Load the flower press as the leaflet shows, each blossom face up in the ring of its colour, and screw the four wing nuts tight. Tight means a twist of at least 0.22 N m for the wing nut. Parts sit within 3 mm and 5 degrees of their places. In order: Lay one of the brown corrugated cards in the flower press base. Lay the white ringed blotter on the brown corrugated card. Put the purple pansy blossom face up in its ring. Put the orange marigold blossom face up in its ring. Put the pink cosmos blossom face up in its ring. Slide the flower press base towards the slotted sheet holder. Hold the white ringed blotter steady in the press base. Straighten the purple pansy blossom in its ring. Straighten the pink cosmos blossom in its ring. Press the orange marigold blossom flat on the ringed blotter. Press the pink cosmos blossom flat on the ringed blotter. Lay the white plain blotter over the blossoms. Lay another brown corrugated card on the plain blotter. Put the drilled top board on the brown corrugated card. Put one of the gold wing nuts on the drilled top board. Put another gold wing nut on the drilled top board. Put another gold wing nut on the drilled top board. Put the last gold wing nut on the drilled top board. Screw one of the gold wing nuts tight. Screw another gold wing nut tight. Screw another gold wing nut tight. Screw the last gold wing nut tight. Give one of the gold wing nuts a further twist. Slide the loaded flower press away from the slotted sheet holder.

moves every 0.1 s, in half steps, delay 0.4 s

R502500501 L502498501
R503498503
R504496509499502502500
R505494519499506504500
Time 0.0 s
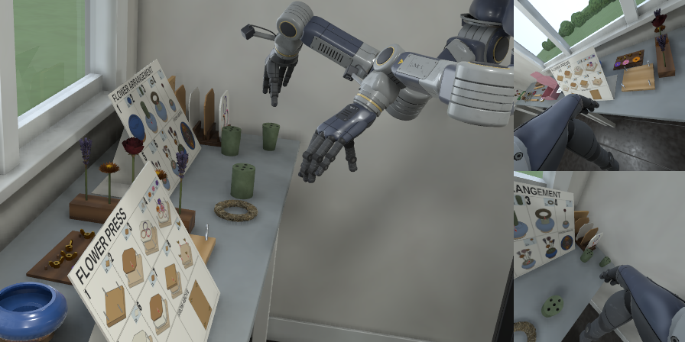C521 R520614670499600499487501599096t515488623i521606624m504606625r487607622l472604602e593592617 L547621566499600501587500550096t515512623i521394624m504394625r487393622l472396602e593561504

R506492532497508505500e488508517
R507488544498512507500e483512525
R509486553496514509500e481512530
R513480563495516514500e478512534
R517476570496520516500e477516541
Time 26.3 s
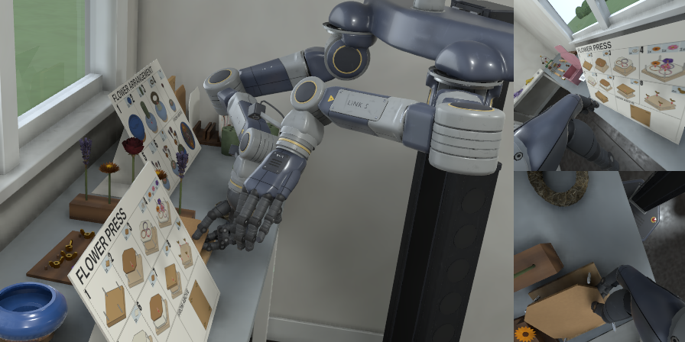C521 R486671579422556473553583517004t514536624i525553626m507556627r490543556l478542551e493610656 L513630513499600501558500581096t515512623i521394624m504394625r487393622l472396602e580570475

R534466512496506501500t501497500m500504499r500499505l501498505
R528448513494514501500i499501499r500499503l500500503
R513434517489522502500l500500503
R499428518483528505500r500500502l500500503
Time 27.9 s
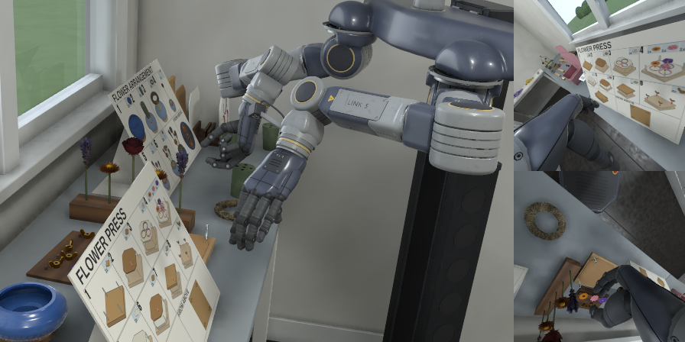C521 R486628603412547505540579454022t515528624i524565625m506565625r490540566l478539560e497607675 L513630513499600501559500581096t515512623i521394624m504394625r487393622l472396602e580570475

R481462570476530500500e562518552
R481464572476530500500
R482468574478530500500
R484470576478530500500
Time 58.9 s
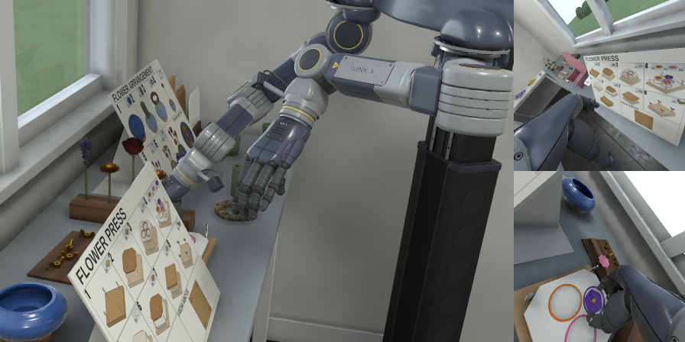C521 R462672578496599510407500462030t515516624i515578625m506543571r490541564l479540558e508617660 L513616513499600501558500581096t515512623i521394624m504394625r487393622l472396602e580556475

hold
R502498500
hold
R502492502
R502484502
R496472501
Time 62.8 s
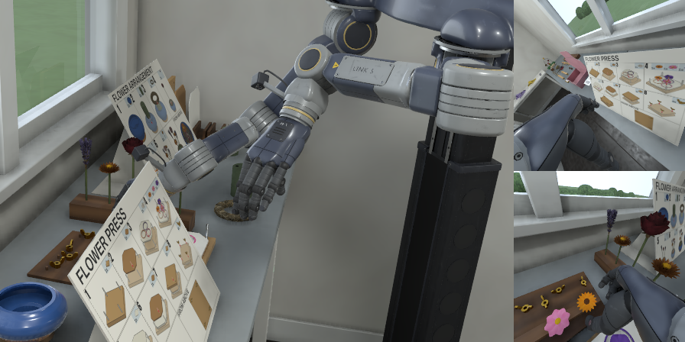C521 R442667582456587476453500588038t515510624i515583625m506543574r490541566l478539559e514625640 L513616513499600501558500581096t515512623i521394624m504394625r487393622l472396602e580556475

R485528495
R490518498
R496508501
hold
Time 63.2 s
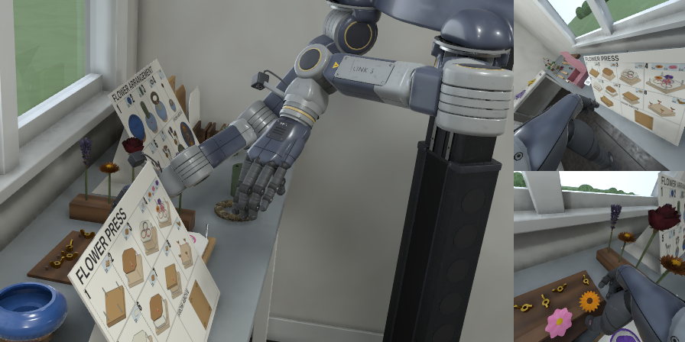C521 R440671581456587476452500588038t515510624i515583625m506543574r490541566l478539559e514624638 L513616513499600501558500581096t515512623i521394624m504394625r487393622l472396602e580556475

hold
R502498502
Rt500505500i500495500
hold
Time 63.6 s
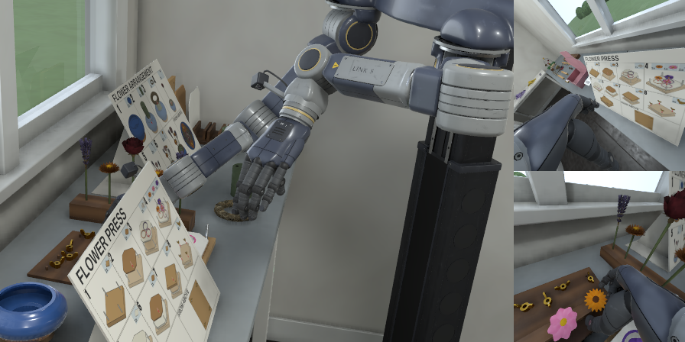C521 R437676580456587476452500588038t515510624i515583625m506543574r490541566l478539559e513623635 L513616513499600501558500581096t515512623i521394624m504394625r487393622l472396602e580556475

Rt500505500i500495500
Rt500504500i500496500
Rt500501500i500499500
Rt500501500i500498500m500500499r500500499l501500499
Rt500501500i500498500m500500498r500500498
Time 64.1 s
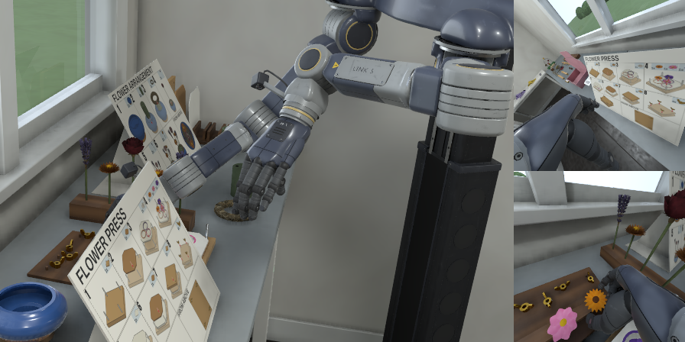C521 R437676581456587476452500588031t515514624i515579625m506543574r490541566l478539559e513623635 L513616513499600501558500581096t515512623i521394624m504394625r487393622l472396602e580556475

Rl501501498
Rt500502500i500498500m500500498
Rr500500499
Ri500498500
R502492502t500503500
R502484502
R502476500i500498500
R500472500t500502500
R500478502t500501500e489492502
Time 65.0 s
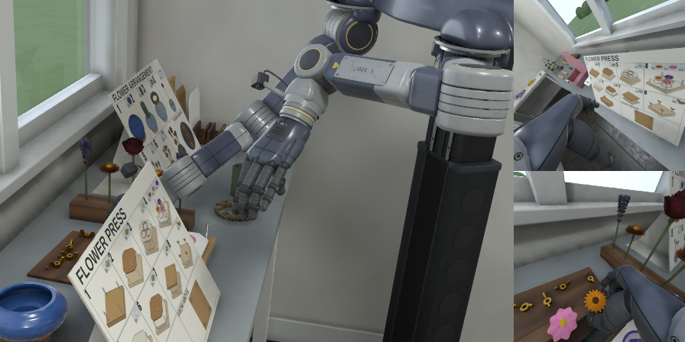C521 R437675581456587476452500588027t515517624i515575625m506543571r490541564l479540557e513623635 L513616513499600501558500581096t515512623i521394624m504394625r487393622l472396602e580556475

R502484502i500498500
Rm500500501l500500501
Ri500499500r500500501
hold
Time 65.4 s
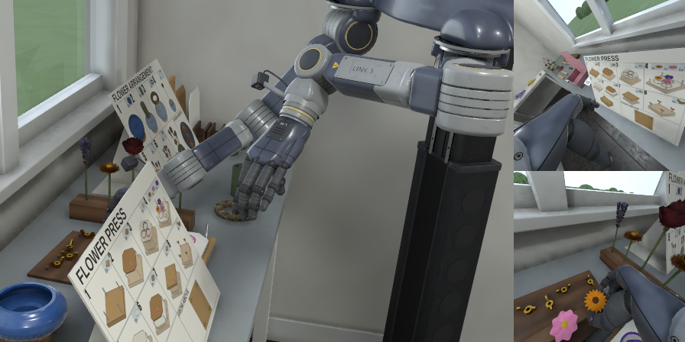C521 R437671581456587476452500588026t515517624i515575626m506543571r490540564l479540557e512623636 L513616513499600501558500581096t515512623i521394624m504394625r487393622l472396602e580556475

hold
R506490499502496500500
R515478497503490496500
R526466493505482493500
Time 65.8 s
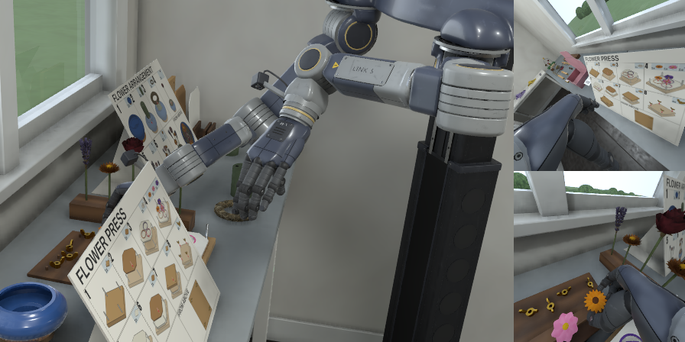C521 R437669581456587476452500588027t515517625i515575626m506543572r490540564l479540558e511622636 L513616513499600501558500581096t515512623i521394624m504394625r487393622l472396602e580556475

R536456490508474491500m500500501
R543452488510470492500
R549454487512468492500
R558466484512468490500e499498516
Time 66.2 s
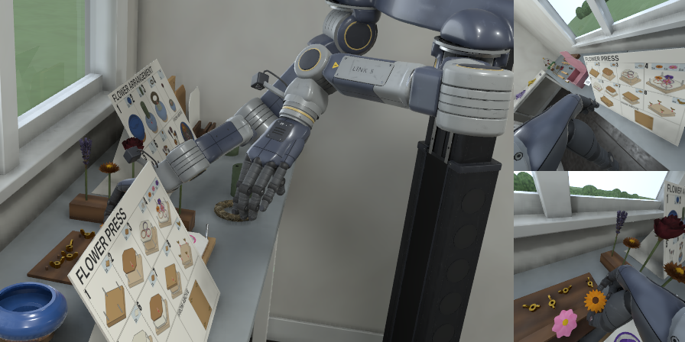C521 R439666580459588475448500585027t515517625i515575626m506543572r490540565l479540558e512622638 L513616513499600501558500581096t515512623i521394624m504394625r487393622l472396602e580556475

R562478485512468488500e499500514
R562492485512468490500e504504509
R562508485512470490500e509508508
R560520483514470490500
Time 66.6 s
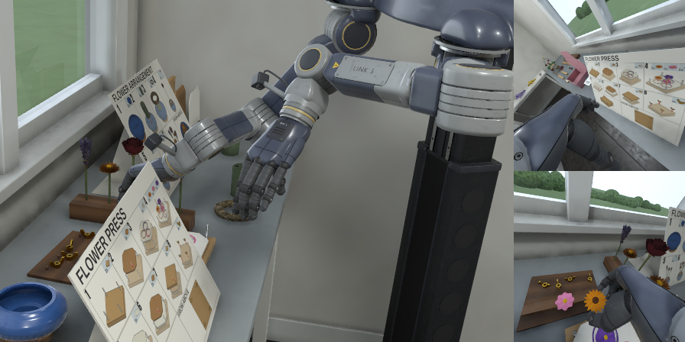C521 R450657577471592475430497571027t515517625i515575626m506543573r490540565l479540558e512623642 L513616513499600501559500581096t515512623i521394624m504394625r487393622l472396602e580556475

R554530482514470488500
R546536482512472490500
R536534482512474492500
R525526486509482494500
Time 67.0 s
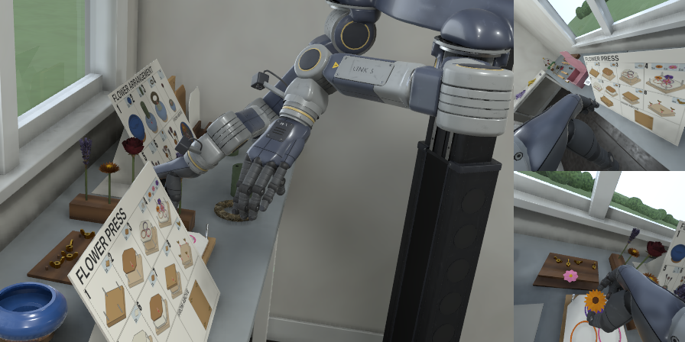C521 R463657573484596478415497553027t515517625i515575626m506543573r490540565l479540558e514624645 L513616513499600501558500581096t515512623i521394624m504394625r487393622l472396602e580556475

R516516493505490495500
hold
R502500500500498500500
hold
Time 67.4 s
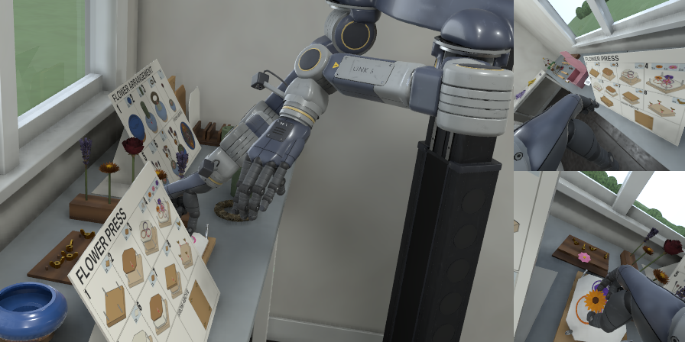C521 R473664569494599486406499534027t515517625i515575626m506543573r490540565l479540558e515626644 L513616513499600501558500581096t515512623i521394624m504394625r487393622l472396602e580556475

R502498502
hold
hold
R502504502
R502510502
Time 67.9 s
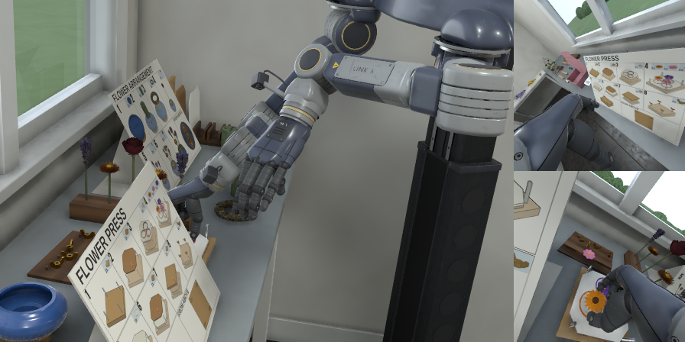C521 R474666568496599487405500531027t515517625i515575626m506543573r490540565l479540558e516626644 L513616513499600501558500581096t515512623i521394624m504394625r487393622l472396602e580556475

R502514502
R500516502
R500516502
R502516502e499500504
R502512502
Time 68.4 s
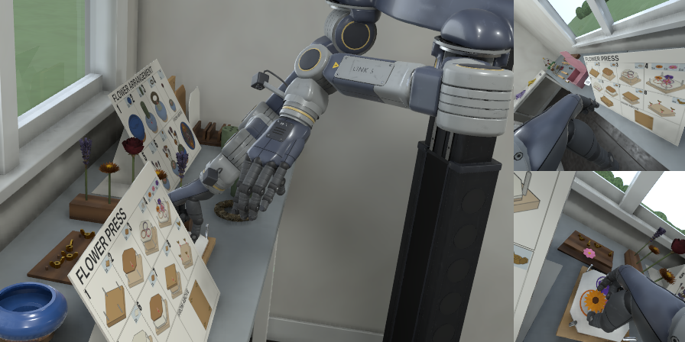C521 R474667569496599487405500531027t515517625i515575626m506543573r490540565l479540558e516626644 L513616513499600501558500581096t515512623i521394624m504394625r487393622l472396602e580556475

R500506502
R502502502
hold
hold
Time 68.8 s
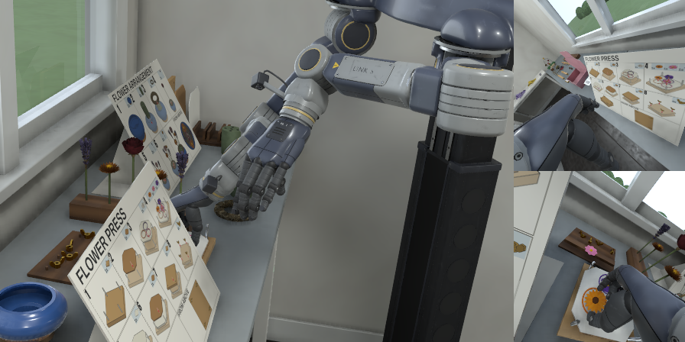C521 R474671569496599487405500531027t515517625i515575626m506543573r490540565l479540558e517627644 L513616513499600501558500581096t515512623i521394624m504394625r487393622l472396602e580556475

hold
Rt500501500i500499500
Rt501500500i500499500
Rt500498500i500502500
Rt500497500i500503500
Rt500496500i500505500
Rt500494500i500508500
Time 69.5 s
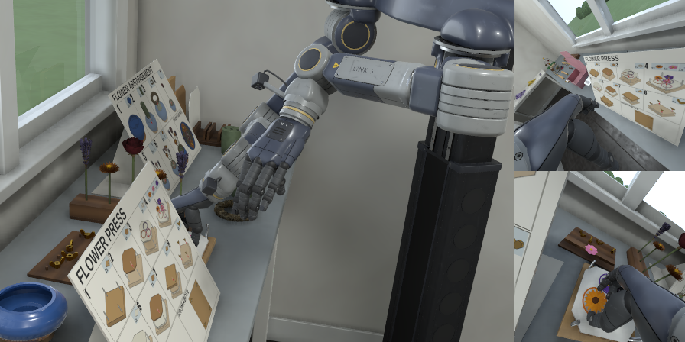C521 R474672569496599487405500531027t515517625i515575626m506543573r490540565l479540558e517627644 L513616513499600501558500581096t515512623i521394624m504394625r487393622l472396602e580556475

Ri500506500m500500501r500500501l500500501
Rt500497500
Rl500499501
hold
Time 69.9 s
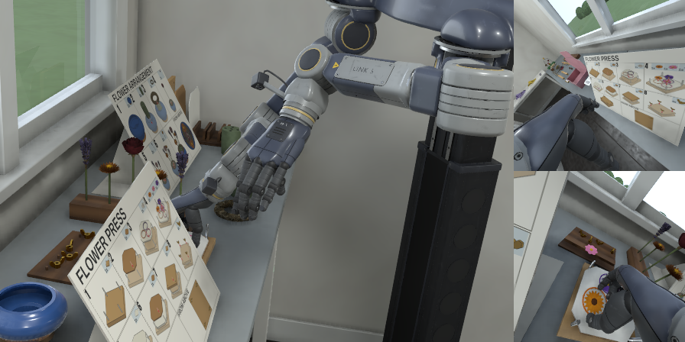C521 R474672569496599487405500531032t515514625i515579626m506543573r490540565l479540558e517627644 L513616513499600501558500581096t515512623i521394624m504394625r487393622l472396602e580556475

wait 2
R502494502
R502484502
R497468504498500498500
R493450505497498493500
R476440510497496485500
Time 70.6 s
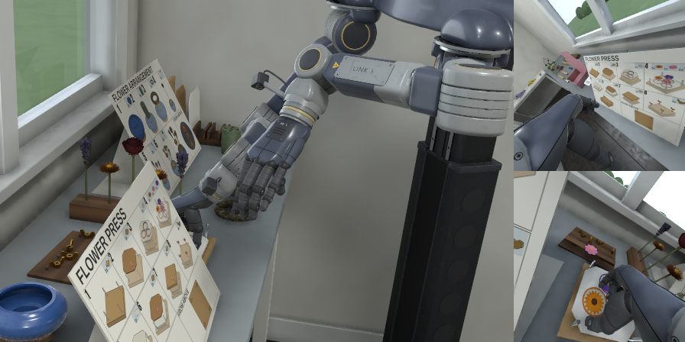C521 R474671569496599487405500531039t515510625i515584626m506543574r490540566l478539559e517627644 L513616513499600501558500581096t515512623i521394624m504394625r487393622l472396602e580556475

R454436516496496477500e458466505
R430446518494498477500e451456501
R408462514493500480500
R399480506494506489500
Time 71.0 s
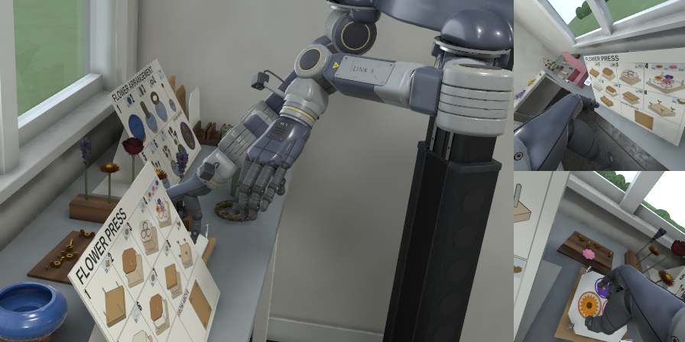C521 R473663569499599486405504530039t515510625i515584626m506543574r490540566l478539559e515626645 L513616513499600501558500581096t515512623i521394624m504394625r487393622l472396602e580556475

R396496499494512499500
R406512493494518509500
R421526487496522520500
R448538484497524526500i500499500e500494469
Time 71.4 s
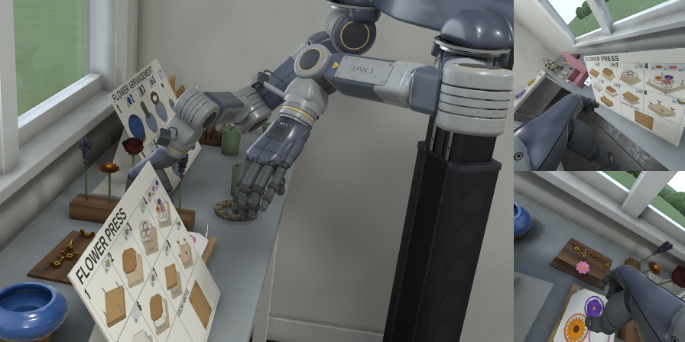C521 R456654572515597482406520529039t515510625i515584626m506543574r490540566l478539559e506618645 L513616513499600501558500581096t515512623i521394624m504394625r487393622l472396602e580556475

R481546484497524530500e510510477
R505544487497520526500
R516532493499514518500
R513516496500508512500
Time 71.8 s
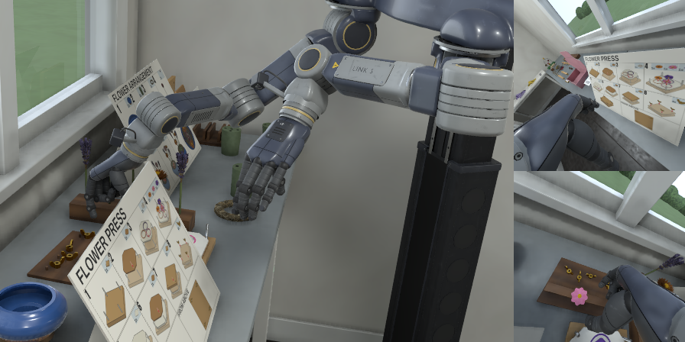C521 R437657569505597478410514541039t515510625i515584626m506543574r490540566l478539559e501611637 L513616513499600501558500581096t515512623i521394624m504394625r487393622l472396602e580556475

hold
hold
hold
R500506500
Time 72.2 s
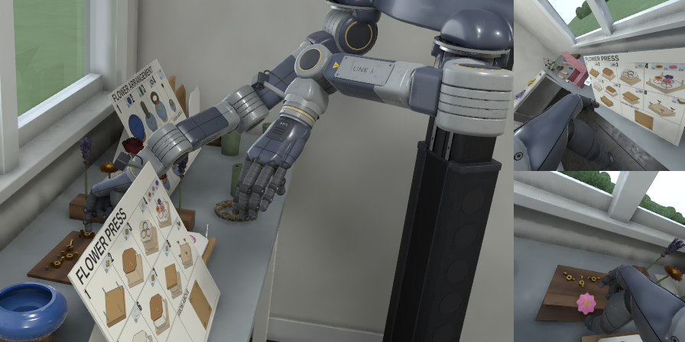C521 R436665566487596477415501552038t515510625i515583626m506543574r490540566l478539559e504614634 L513616513499600501558500581096t515512623i521394624m504394625r487393622l472396602e580556475

R500514498
R499524496
R497530493500498500500
R495530493
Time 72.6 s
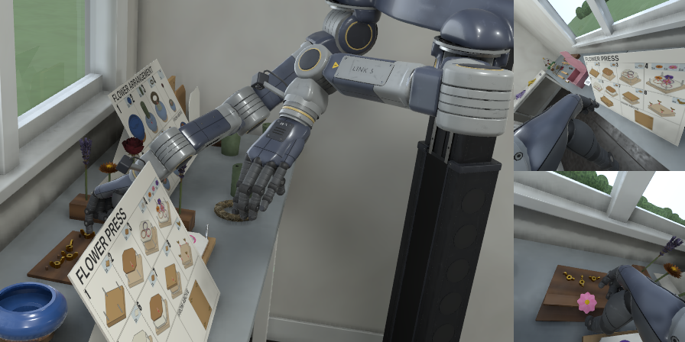C521 R436666566485596477415500553038t515510625i515583626m506543574r490540566l478539559e505615634 L513616513499600501558500581096t515512623i521394624m504394625r487393622l472396602e580556475

R495526493
R496518497
R500510500
hold
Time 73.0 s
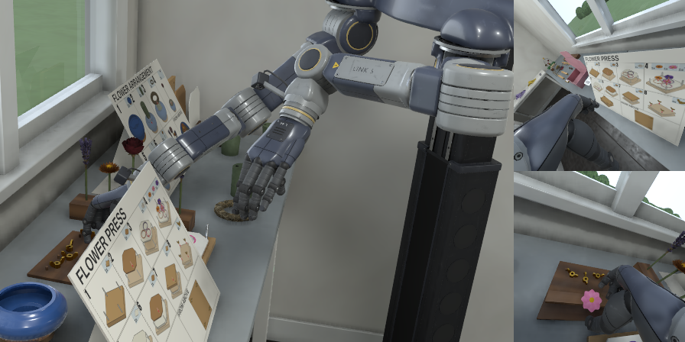C521 R436672565486596477415500552038t515510625i515583626m506543574r490540566l478539559e505615631 L513616513499600501558500581096t515512623i521394624m504394625r487393622l472396602e580556475

R502500502
hold
hold
Rt500503500i500497500
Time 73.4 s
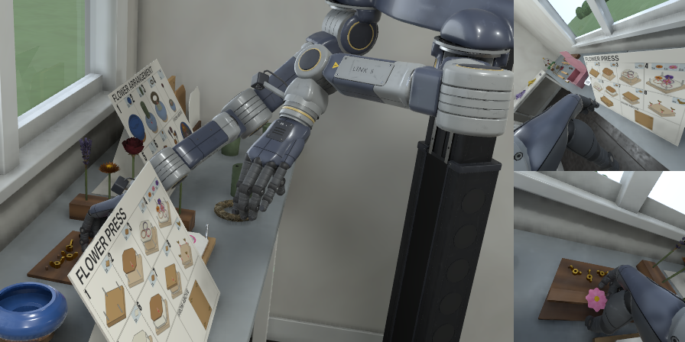C521 R435675564486596477415500552038t515510625i515583626m506543574r490540566l478539559e506615629 L513616513499600501558500581096t515512623i521394624m504394625r487393622l472396602e580556475

Rt500504500i500496500
Rt500504500i500496500
Rt500504500i500495500
Rt500504500
Rt500504500
Rt500501499i500496499
Rt500501499m500500499r500500499l500500499
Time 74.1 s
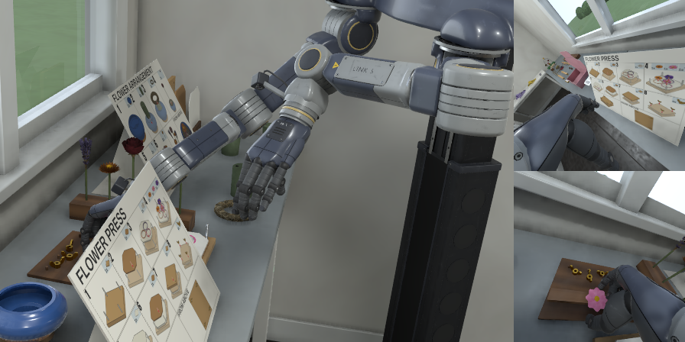C521 R435676564486596477415500552033t515513625i515579626m506543574r490540566l478539559e506615629 L513616513499600501558500581096t515512623i521394624m504394625r487393622l472396602e580556475

Rt500501500i500500499m500500501r500500501l501500500
Rt500502500i500501500m500500501
R502496500i500498500m500501500r500500501
R502490500m500500498r500500498l500501499
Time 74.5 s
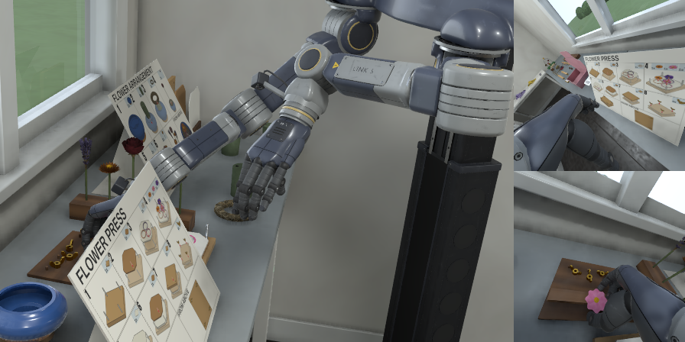C521 R435676564486596477415500552027t515517624i515575626m506543574r490540566l478539559e506615629 L513616513499600501558500581096t515512623i521394624m504394625r487393622l472396602e580556475

R502484502
R501476504t500502500m500500498l500500498
R502472502r500500499l500500499
R502478502
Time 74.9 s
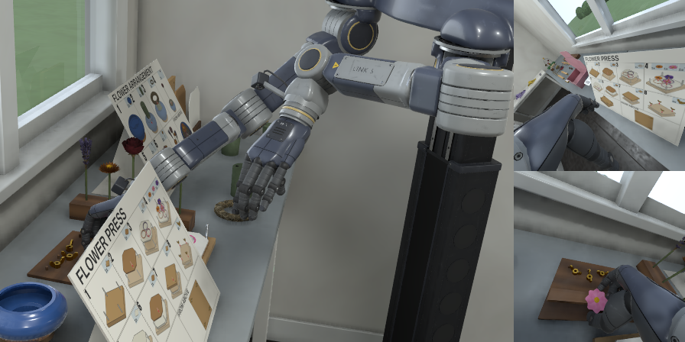C521 R435675564486596477415500552027t515517624i515575625m506543574r490540566l479539559e506615629 L513616513499600501558500581096t515512623i521394624m504394625r487393622l472396602e580556475

R502486502
R502492502
hold
hold
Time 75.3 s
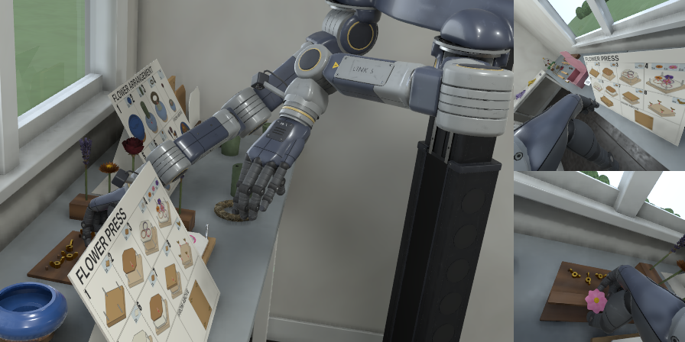C521 R435671564486596477415500552027t515517624i515574625m506544572r490540564l479539558e505614630 L513616513499600501558500581096t515512623i521394624m504394625r487393622l472396602e580556475

hold
R495486507
R487470516
R485446528e483486525
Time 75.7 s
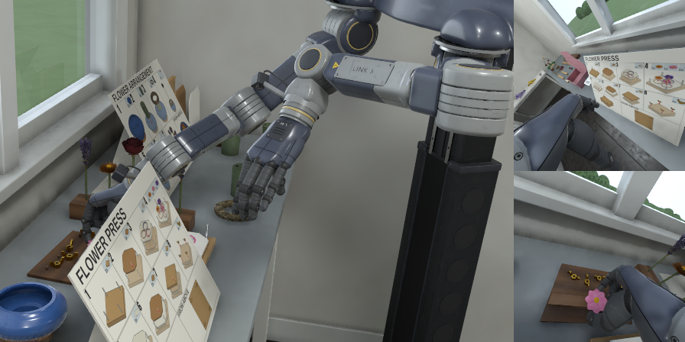C521 R435669564486596477415500552027t515517624i515574625m506544572r490540564l479539558e505614630 L513616513499600501558500581096t515512623i521394624m504394625r487393622l472396602e580556475

R491430539500498500500e483488538
R514430543505492497500e490496545
R545442543511488496500
R573466536517482495500
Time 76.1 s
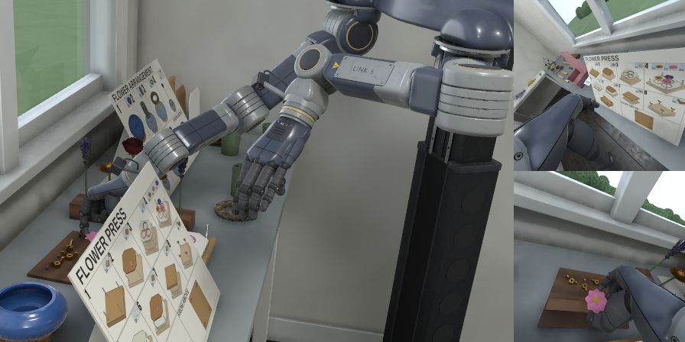C521 R433665566486596477415500552027t515517624i515574625m506544572r490540564l479539558e504614631 L513616513499600501558500581096t515512623i521394624m504394625r487393622l472396602e580556475

R591490527520478491500
R600510518522478492500e522522526
R603524515522476492500e523522520
R599536512522476492500e525526517
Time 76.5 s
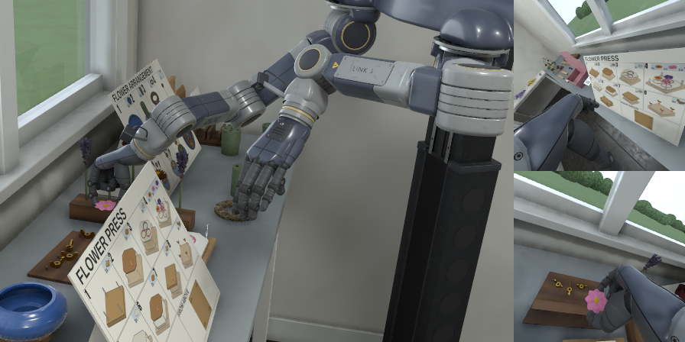C521 R438651574488597481411498546027t515517624i515574625m506544572r490540564l479539558e502613641 L513616513499600501559500581096t515512623i521394624m504394625r487393622l472396602e580556475

R593544513522478492500e526526513
R579546514520480491500e526522513
R562544516516482493500e524518513
R539534511511488496500
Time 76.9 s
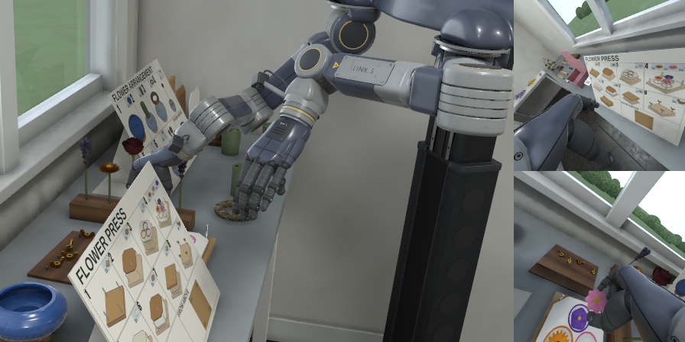C521 R460654579496600495405498530027t515517624i515574625m506544572r490540564l479539558e507619648 L513616513499600501558500581096t515512623i521394624m504394625r487393622l472396602e580556475

R519522510507494497500
R507510505
hold
hold
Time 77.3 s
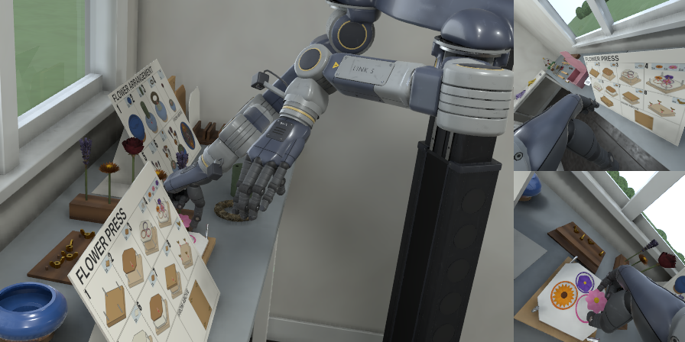C521 R475664582501600508401499516027t515517624i515574625m506544572r490540564l479539558e513624651 L513616513499600501558500581096t515512623i521394624m504394625r487393622l472396602e580556475

R502502502
R502508500
R502514500
R502518500
R502518500
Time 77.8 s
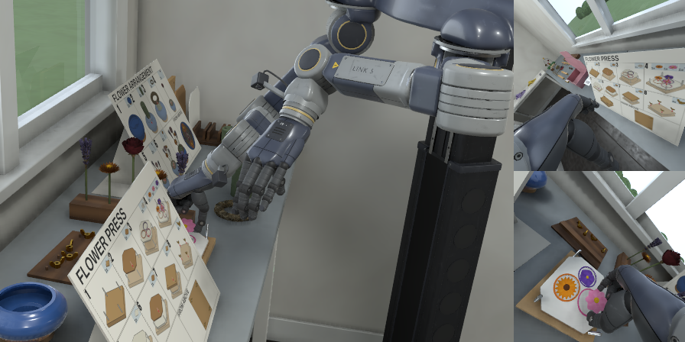C521 R476666583501599510401500514027t515517624i515574625m506544572r490540564l479539558e514625652 L513616513499600501558500581096t515512623i521394624m504394625r487393622l472396602e580556475

R502516502
R500512502
R500506502
hold
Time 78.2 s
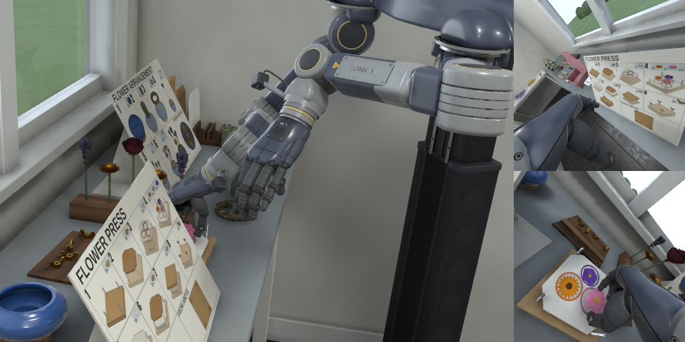C521 R476669583501599510401500514027t515517624i515574625m506544572r490540564l479539558e515625652 L513616513499600501558500581096t515512623i521394624m504394625r487393622l472396602e580556475

hold
hold
Li499500500m500507500r500502500
Li497500500m500533494r500520501l501508504
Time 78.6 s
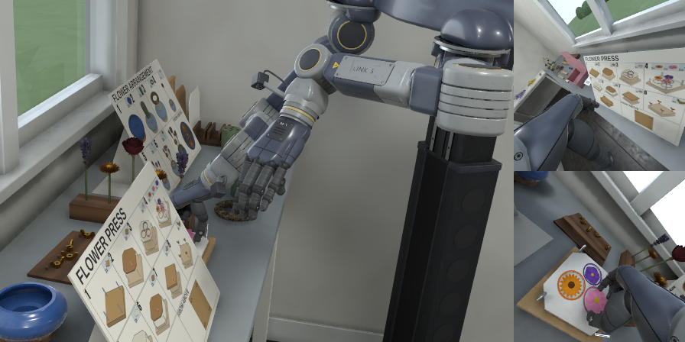C521 R476671583501599510401500514027t515517624i515574625m506544572r490540564l479539558e516626652 L513616513499600501558500581096t515512623i521394624m504394625r487393622l472396602e580556475

Li495500500m501555473r501551487l503537506
Li495500500m502550457r502562457l507561486
Lm502527461r502541448l506553460
Lr502515463l504526456
Lm500502493r501501487l500504474
Lm500501495l500500492
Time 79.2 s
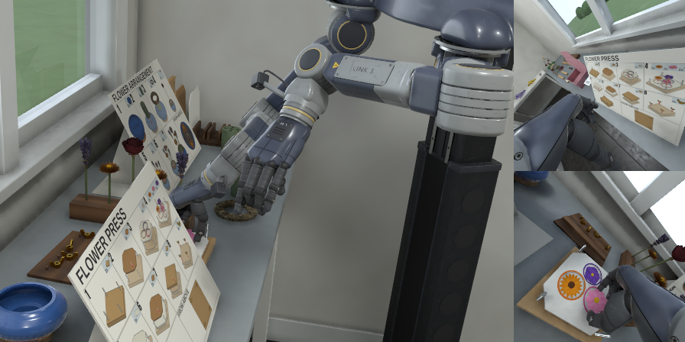C521 R476671583501599510401500514027t515517624i515574625m506544572r490540564l479539558e516626652 L513616513499600501558500581079t515512623i517395624m505441609r488433616l474421609e580556475

Lr500499496l501500495
Rt500501500i500499500 L501498504502502500500t500492502i500514502l501499496
Rt500499500i500499500 L499496506504508499500t500488502i500517502m500500499r500500497l500499497
Rt500498500i500502500 L494494511509514498500t500488501i500515501
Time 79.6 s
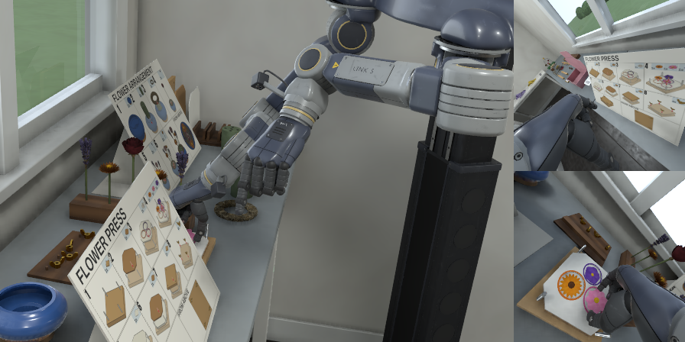C521 R476671583501599510401500514027t515517624i515574625m506544572r490540564l479539558e516626652 L513616513499600501558500581072t515512623i515395624m506456578r490460570l478461564e580556475

Rt500497500i500503500 L491494517514522499500t500489500i500511500
R502494500t500496500i500505500 L490492523518528499500t500491500i500511500
R502488500t500495500i500507500m500500501r500500501l500500501 L487492524518532499500t500490500i500511500
R502476502498498500500m500500502 L487494526520532500500t500490500i500511500e523520494
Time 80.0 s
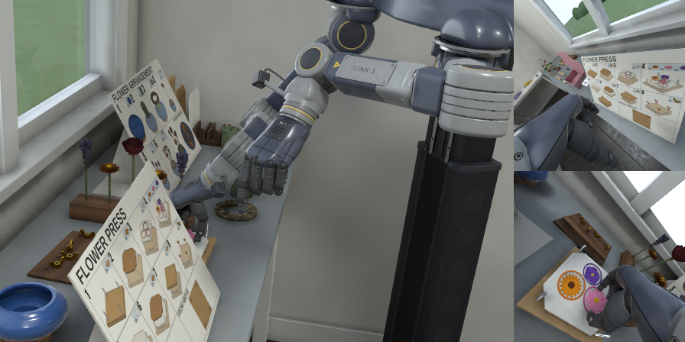C521 R476671583501599510401500514028t515516624i515574625m506544572r490540564l479539558e516626652 L512616514499600503562498579055t515503625i515409626m506457575r490460566l479461560e581556475

R502464502496498501500r500500502l500500501 L487496528520532502500t500491500i500505500e521520496
R505460505489496504500l500500501e499496518 L488498530520532504500t500491500i500506500
R511462506480494507500m500500501 L490498531520532504500t500491500
R519466506472494509500 L490500533517532505500t500498499i500507499
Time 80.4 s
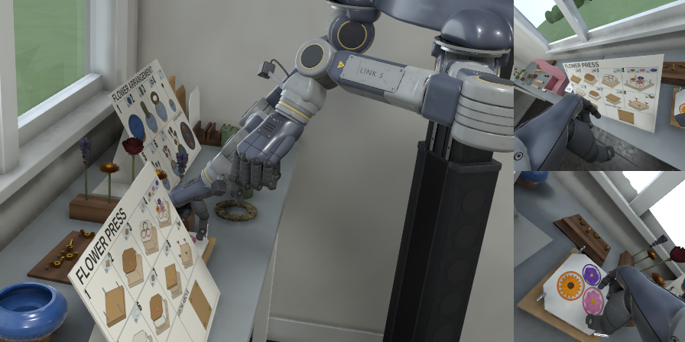C521 R476670583501599510401500514035t515512624i515581625m506544572r490540564l479539558e516626652 L510614519503599516577488563036t515491625i515423626m506457575r490460566l479461560e586560474

R529476507468494510500 L490506535517532507500t501484496i502518495m500500497r500500498l500500498
R534484512466494508500 L491508537517532507500t500496499i500503499m500499500r499500500l501500500
R537488519464496506500e569512568 L491510537517532507500t501487498i501509498m500500498r500500498l500500499
R536496527465500502500e555494577 L491512539516534511500t499505502i498490503m500500502r500500501l500500501
